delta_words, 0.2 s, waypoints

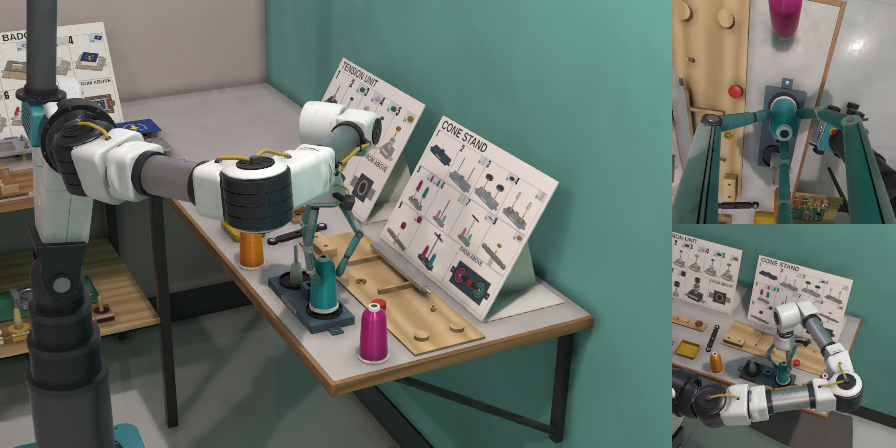R -24 933 1837, 0 100 0, -100 0 -7, 41, tips 0 -27 199, 24 14 199, -23 14 199. Base. Camera 1037, 0 41 91, 100 0 0

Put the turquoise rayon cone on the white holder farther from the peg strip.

R down 10 cw 1 close 1t500499500i501500500m499500500 B500499500
